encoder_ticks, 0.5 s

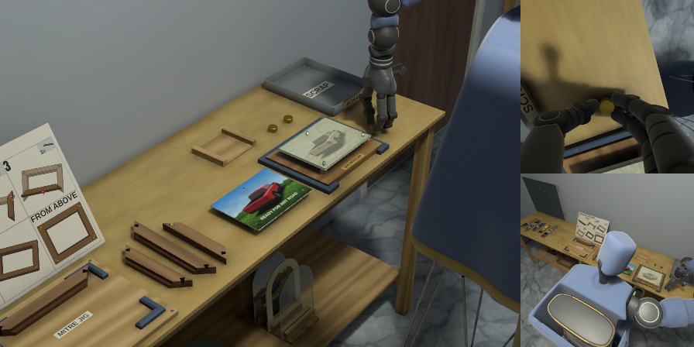R joints 108 60 -127 123 -68 -4 -6, 595 -381 24, 0 0 -100, -91 41 0, 19, tips 0 -25 177, 15 16 178, -15 17 178. Torso joints 649. Base. Camera -494 1402 1253, 53 -63 -56, -76 -65 0
3277,2725,609,3444,1276,2005,1976,19,0,-25,177,15,16,178,-15,17,178,649,0,0,2048

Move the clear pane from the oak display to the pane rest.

3353,2726,648,3545,1230,1957,2013,88,0,-61,177,15,57,178,-15,57,178,650,0,0,2048
